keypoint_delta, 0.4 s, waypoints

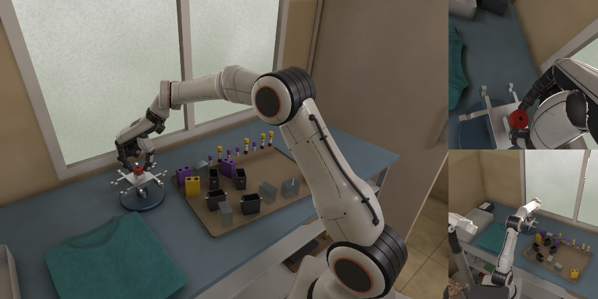R -291 572 819, 0 100 4, -100 0 1, 16, tips 20 40 177, 22 92 178, 9 63 98, -14 58 88, -31 58 80. Base. Camera 709, 1 52 85, 100 -1 0

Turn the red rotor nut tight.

R500499499505501500496501500t485500500i515500500m500500499l500500500 B500500500
